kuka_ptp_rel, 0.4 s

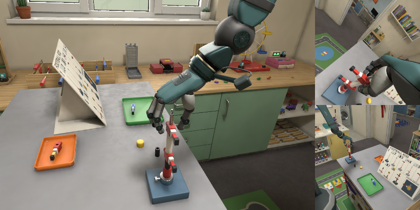R joints -73 51 111 -20 -7, 213 525 1005, 7 0 -100, 21 98 1, 33, tips 15 22 125, 24 71 126, 7 71 125. Torso joints 866. Base. Camera -160 721 1282, 81 -35 -47, -37 -93 4

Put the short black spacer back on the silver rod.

PTP_REL {A1 0.25, A2 -9.12, A3 2.88, A4 6.26, A5 -0.19}
GRIP(28.9)
SET_thumb({thumb_x 0.2, thumb_y 3.9, thumb_z 0.0})
SET_index({index_x 0.0, index_y -3.1, index_z 0.0})
SET_middle({middle_x -0.2, middle_y -4.1, middle_z 0.1})
